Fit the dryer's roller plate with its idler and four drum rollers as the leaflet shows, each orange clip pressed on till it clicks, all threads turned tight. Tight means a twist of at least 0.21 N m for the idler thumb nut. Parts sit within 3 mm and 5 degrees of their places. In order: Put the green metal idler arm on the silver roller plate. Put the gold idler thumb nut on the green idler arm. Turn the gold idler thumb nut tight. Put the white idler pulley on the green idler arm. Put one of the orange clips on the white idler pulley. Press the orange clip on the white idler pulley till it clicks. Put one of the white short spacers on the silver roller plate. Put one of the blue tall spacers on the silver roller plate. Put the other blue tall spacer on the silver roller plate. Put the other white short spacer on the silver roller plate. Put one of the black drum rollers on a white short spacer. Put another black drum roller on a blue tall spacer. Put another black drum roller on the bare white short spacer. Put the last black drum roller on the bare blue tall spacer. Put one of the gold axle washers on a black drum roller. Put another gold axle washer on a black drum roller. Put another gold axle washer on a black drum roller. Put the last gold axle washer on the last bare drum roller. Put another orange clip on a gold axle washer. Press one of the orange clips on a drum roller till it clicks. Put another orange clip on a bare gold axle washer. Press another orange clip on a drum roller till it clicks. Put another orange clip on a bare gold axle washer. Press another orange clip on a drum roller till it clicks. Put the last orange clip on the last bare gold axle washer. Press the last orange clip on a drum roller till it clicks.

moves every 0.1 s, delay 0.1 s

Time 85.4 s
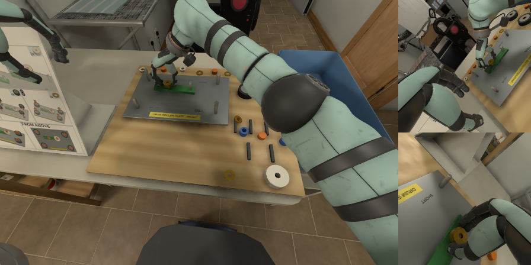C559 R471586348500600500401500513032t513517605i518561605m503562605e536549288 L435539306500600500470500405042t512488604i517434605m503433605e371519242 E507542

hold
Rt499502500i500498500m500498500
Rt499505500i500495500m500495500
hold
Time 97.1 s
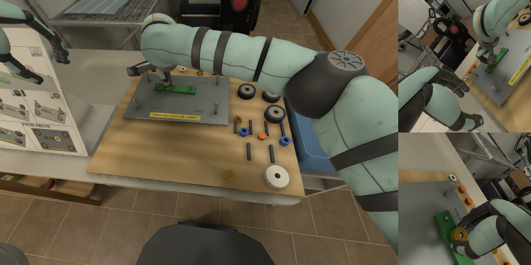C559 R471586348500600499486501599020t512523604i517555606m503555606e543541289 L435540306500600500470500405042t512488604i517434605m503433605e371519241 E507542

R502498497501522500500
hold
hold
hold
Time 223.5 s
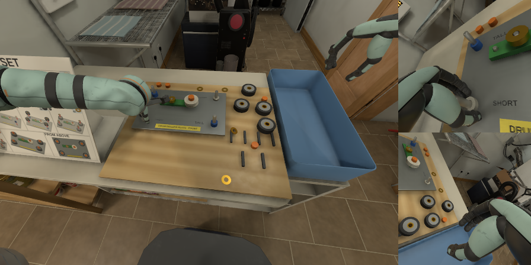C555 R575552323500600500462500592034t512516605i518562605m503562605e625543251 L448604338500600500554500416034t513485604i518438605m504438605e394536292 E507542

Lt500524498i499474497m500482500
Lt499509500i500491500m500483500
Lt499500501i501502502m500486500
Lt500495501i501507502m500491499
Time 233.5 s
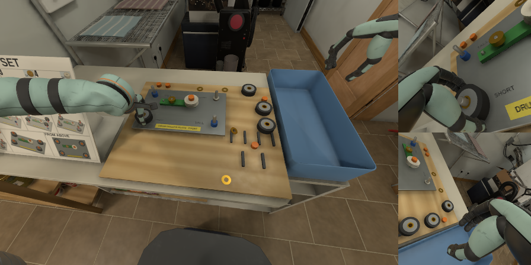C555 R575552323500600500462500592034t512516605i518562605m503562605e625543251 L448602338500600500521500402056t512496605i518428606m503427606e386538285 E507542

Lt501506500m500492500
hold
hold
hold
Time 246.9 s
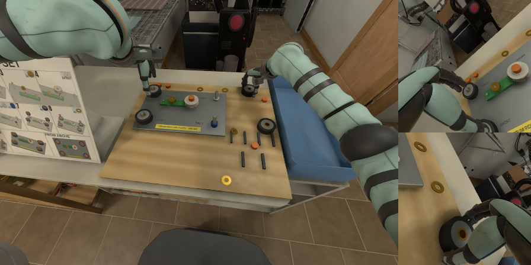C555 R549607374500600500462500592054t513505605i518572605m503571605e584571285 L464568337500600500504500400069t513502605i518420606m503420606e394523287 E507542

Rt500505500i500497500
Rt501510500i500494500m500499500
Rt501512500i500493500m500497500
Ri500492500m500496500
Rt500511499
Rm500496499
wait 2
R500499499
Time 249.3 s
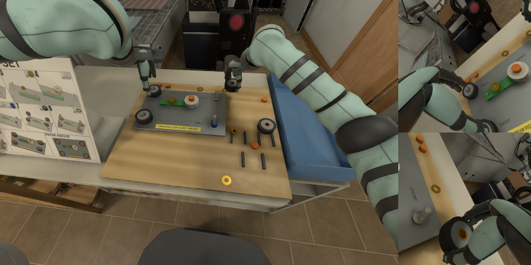C555 R526593366500600500462500593052t513506604i518570606m503570605e579566288 L464568337500600500504500400069t513502605i518420606m503420606e394523287 E507542

R473494489
R483498492
R492499495
hold
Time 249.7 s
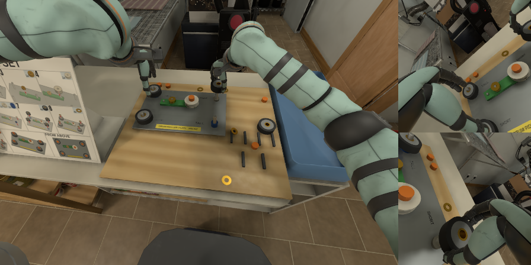C555 R514590362500600500462500593052t513506604i518570606m503570605e574565289 L464568338500600500504500400069t513502605i518420606m503420606e394523287 E507542

Rt502511500i499493499
hold
hold
hold
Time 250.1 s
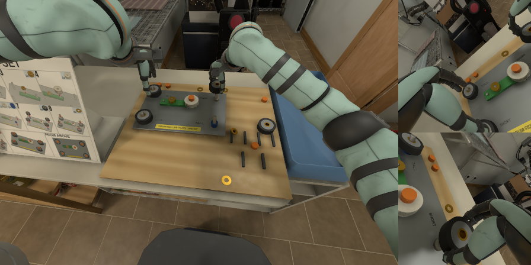C555 R514590361500600500462500592052t513506604i518570605m503570605e574565289 L464568337500600500504500400069t513502605i518420606m503420606e394523287 E507542

R501504499500500501500
R501508500
R501507500t499511500
R500504499
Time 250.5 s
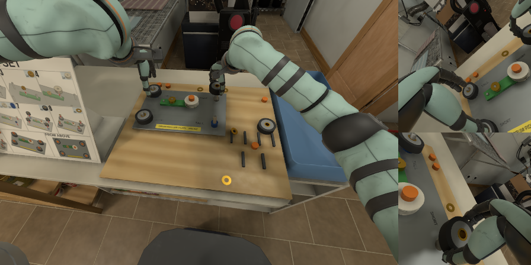C555 R514593362499600500462500592052t514506605i518570605m503570605e574567289 L464568338500600500504500400069t513502605i518420606m503420606e394523287 E507542

R500503498
R501502498
R501501499
hold
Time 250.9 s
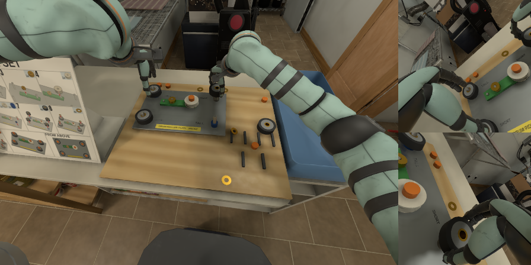C555 R514595362499600500462500592052t513505605i518570605m503570605e574568289 L464568338500600500504500400069t513502605i518420606m503420606e394523287 E507542

hold
R500504499
R500511499
R501513499
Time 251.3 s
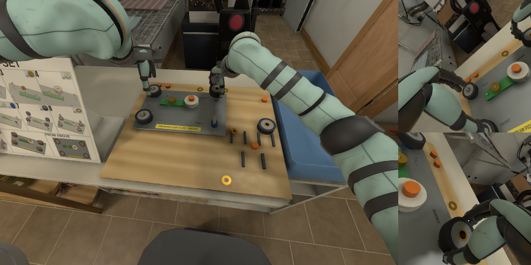C555 R514596362499600500462500592052t513505605i518570605m503570605e574568289 L464568338500600500504500400069t513502605i518420606m503420606e394523287 E507542

R501512499
R500508499
R500504499
hold
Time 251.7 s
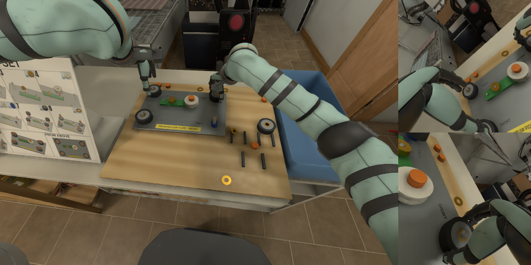C555 R514602362499600500462500592052t512505605i518570605m503569605e573571288 L464568338500600500504500400069t513502605i518420606m503420606e394523287 E507542

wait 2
Rt501506500i500497500m500499500
Rt500501500i500501500m500500501
Rt500499500m500501500
Rt500498500i500502500m500502500
Rt500498500i500502500m500503499
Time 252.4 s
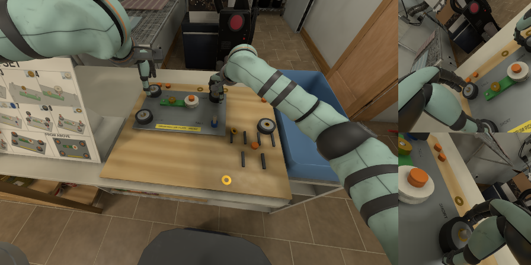C555 R514602362499600500462500592054t512504605i518571605m503570605e573572288 L464568338500600500504500400069t513502605i518420606m503420606e394523288 E507542

Rt500498500i500503500m500503500
R501498498t500493500i500509500m500509500
hold
Rt500496500m500507500
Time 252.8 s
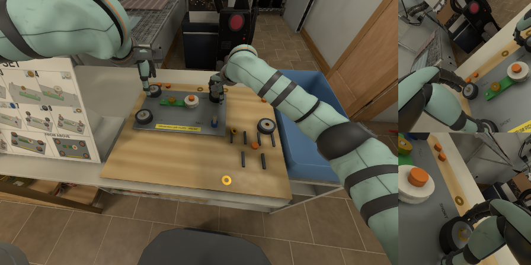C555 R514602362499600500462500592065t512499605i518577605m503576605e574572287 L464568338500600500504500400069t513502605i518420606m503420606e394523287 E507542

Rt500501500
Rt500501500i500501500
R500497499
R501492498
R502484497
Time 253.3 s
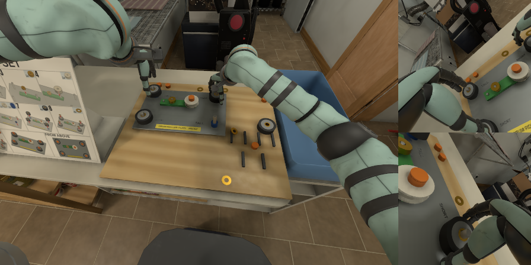C555 R514602362499600500462500592071t512497605i518581605m503581605e573572288 L464568338500600500504500400069t513502605i518420606m503420606e394523287 E507542

R508476493500503500500
R516470486500507500500
R525474479500510500500
R532484473500511500500
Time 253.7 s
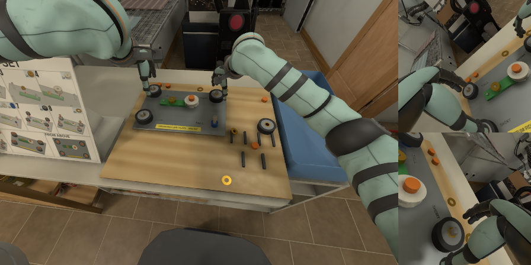C555 R516595360499600500465500594071t512497605i518581605m503581605e578568287 L464568337500600500504500400069t513502605i518420606m503420606e394523287 E507542

R537493469499512500500
R538500468499512500500
R538505469499511499500
R537508469499511499500
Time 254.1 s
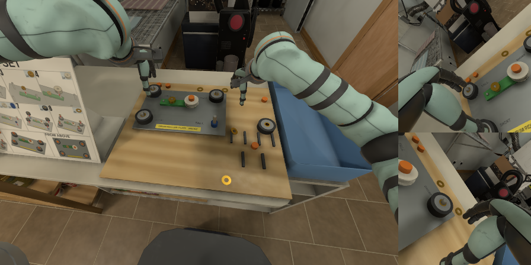C555 R532589346499600501484499599071t512497605i518581605m503581605e594568281 L464568338500600500504500400069t513502605i518420606m503420606e394523287 E507542

R537511468499511500500
R537512469499511500500
R532510473499512499500
R524507479499512499500
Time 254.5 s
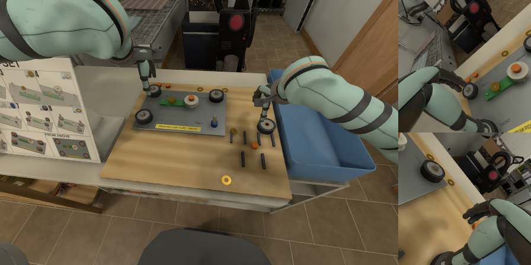C555 R548594333499600501500499600071t512497605i518581605m503581605e609569269 L464568338500600500504500400069t513502605i518420606m503420606e394523287 E507542

R514504487499509499500
R506501495
hold
R500499499
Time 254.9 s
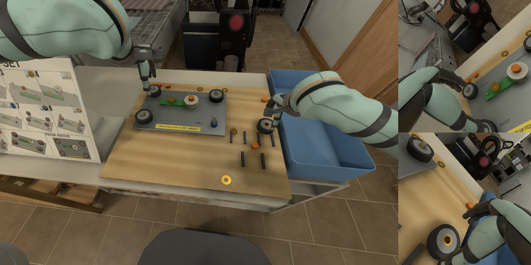C555 R555597327500600501513499599071t512497605i518581605m503581605e614569264 L464568338500600500504500400069t513502605i518420606m503420606e394523288 E507542

hold
Re501495502
Re505479502
R499498499e507466502
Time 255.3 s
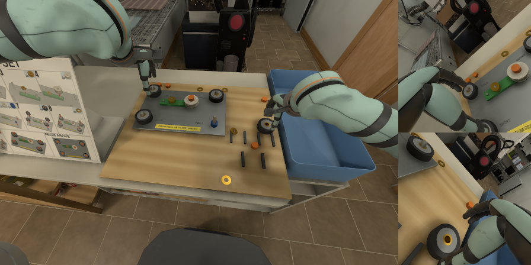C555 R555597327500600500513500599071t512497605i518581605m503581605e614567264 L464568338500600500504500400069t513502605i518420606m503420606e394523287 E507542

Re505463502
R500498499e502466502
Re500467502
Re499470502
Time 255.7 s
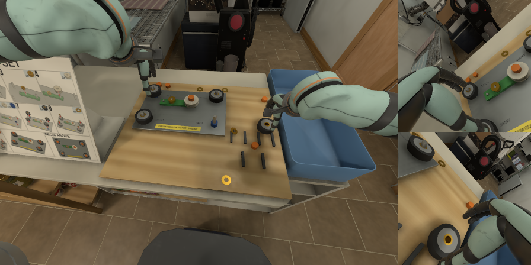C555 R555597327501600501513499599071t512497605i518581605m503581605e616552265 L464568338500600500504500400069t513502605i518420606m503420606e394523287 E507542

hold
R500498499
hold
hold
